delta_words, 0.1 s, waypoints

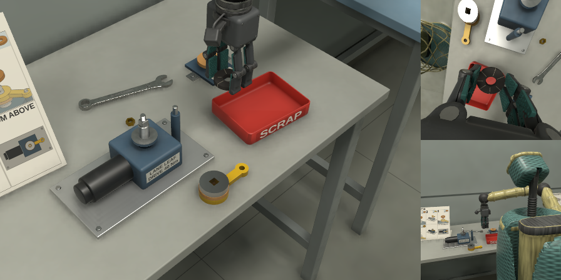R 51 671 833, -1 100 0, -69 0 72, 51. Camera 818, 2 71 70, 100 -2 0

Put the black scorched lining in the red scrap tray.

R right 39 down 31 away 28 tipaway 0 close 10
